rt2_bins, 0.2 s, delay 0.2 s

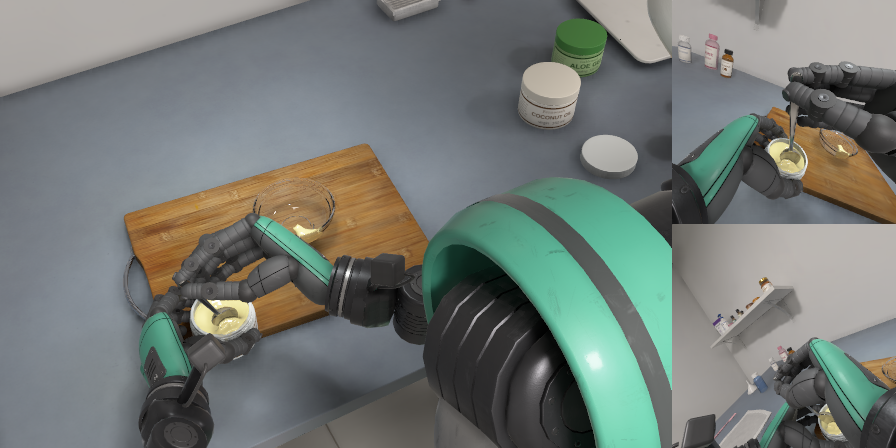R 377 346 931, 12 98 -17, 93 -6 35, 0, tips 16 39 123, 22 51 125, 4 50 125, -13 47 121, -28 49 109. L 412 317 813, 43 -75 -50, -89 -43 -12, 65, tips 15 -5 124, 21 -85 125, 4 -86 126, -12 -83 122, -27 -82 109. Camera -143 425 1570, 61 -27 -75, -45 -89 -3

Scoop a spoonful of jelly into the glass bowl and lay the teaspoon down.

0 133 130 134 129 132 128 255 128 128 128 128 128 128 128 128 128 128 128 128 128 128 128 128 128 128 128 128 128 121 128 128 128 128 128 128 128 128 128 128 128 128 128 128 128
